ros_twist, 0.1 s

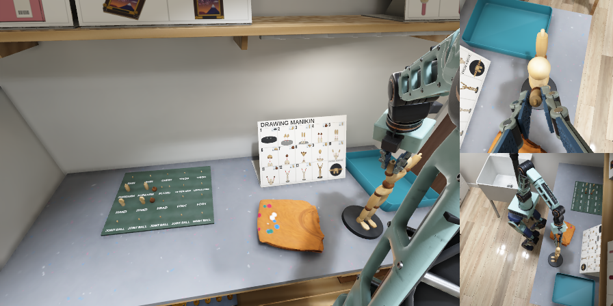R 462 -307 1099, 21 -41 -89, -78 -62 11, 18. Base. Head 3 39. Camera 6 139 1492, 78 4 -63, 5 -100 0

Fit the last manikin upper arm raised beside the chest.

twist: {linear: {x: 0.000, y: 0.000, z: 0.000}, angular: {x: 0.00, y: 0.00, z: 0.00}}
gripper: {position: 0.033}
cmd_vel: {linear: {x: 0.000, y: 0.000}, angular: {z: 0.00}}
head: {pan: 0.00, tilt: 0.00}
